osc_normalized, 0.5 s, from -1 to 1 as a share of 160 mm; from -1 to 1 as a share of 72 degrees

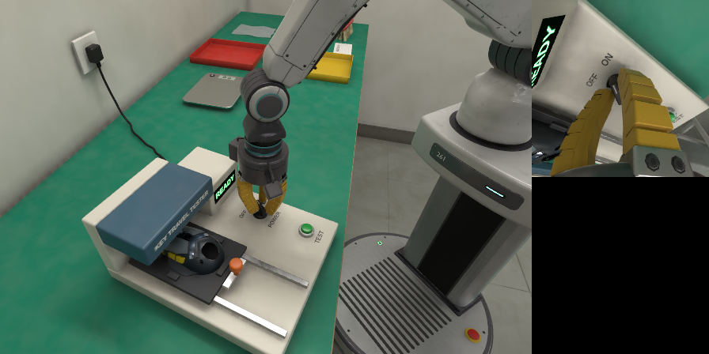R 507 -134 53, 0 0 -100, -100 6 0, 15. Camera 734 256 533, -38 -64 -66, -87 50 2

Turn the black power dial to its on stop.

[0.003, 0.002, 0.000, 0.003, -0.001, 0.001, 0.40]
